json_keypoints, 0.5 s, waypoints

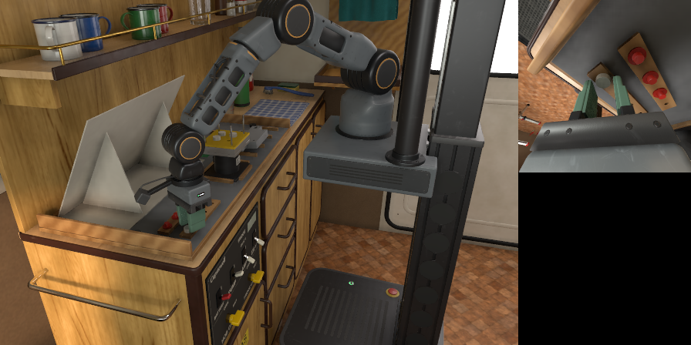R 362 445 840, 0 0 -100, 89 -45 0, 29. Base. Camera -80 1121 1341, 34 -83 -44, -93 -37 -2
{"arm": {"points": [362.8, 444.6, 960.3, 340.7, 455.6, 840.4, 384.1, 433.7, 840.2]}, "base": [0.0, 0.0, 0.000]}

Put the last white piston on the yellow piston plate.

{"arm": {"points": [362.6, 444.3, 952.3, 345.6, 453.1, 832.4, 379.2, 436.2, 832.3]}, "base": [0.0, 0.0, 0.001]}
